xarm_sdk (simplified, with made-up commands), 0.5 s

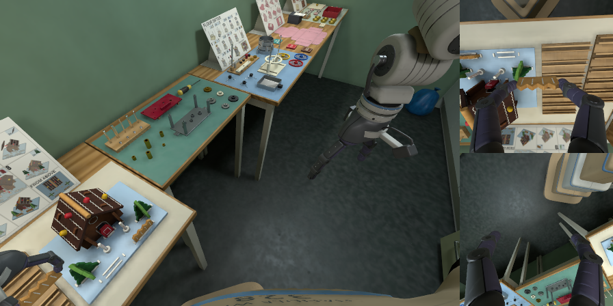R 295 -330 311, 0 0 -100, -11 99 0, 123, tips 0 -70 146, 0 70 147. L 262 364 154, 1 1 -100, -69 72 0, 67, tips 0 44 146, 0 -39 147. Base. Camera 89 -19 673, 63 -17 -76, -26 -97 0
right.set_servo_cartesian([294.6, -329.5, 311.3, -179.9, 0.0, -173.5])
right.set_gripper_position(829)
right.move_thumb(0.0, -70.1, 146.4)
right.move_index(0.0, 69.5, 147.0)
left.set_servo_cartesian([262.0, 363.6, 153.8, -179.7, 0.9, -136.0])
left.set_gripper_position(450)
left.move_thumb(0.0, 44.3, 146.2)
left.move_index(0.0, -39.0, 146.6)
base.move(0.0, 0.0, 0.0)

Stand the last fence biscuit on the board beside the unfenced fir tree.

right.set_servo_cartesian([295.4, -330.8, 311.1, -180.0, 0.0, -173.5])
right.set_gripper_position(828)
right.move_thumb(0.0, -69.7, 146.3)
left.set_servo_cartesian([295.7, 273.5, 77.8, -179.8, 0.1, -136.5])
left.set_gripper_position(351)
left.move_thumb(0.0, 32.4, 145.2)
left.move_index(0.0, -24.0, 144.5)
